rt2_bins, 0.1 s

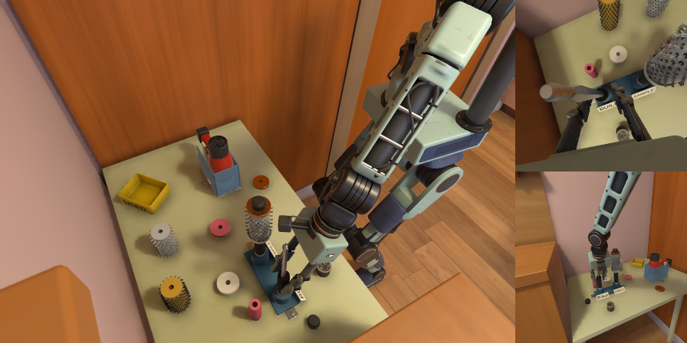R 538 323 879, 43 1 -90, 2 -100 0, 44. Camera 687 610 1606, -20 -62 -76, -94 33 -2

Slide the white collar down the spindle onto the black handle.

0 135 128 138 128 136 127 173
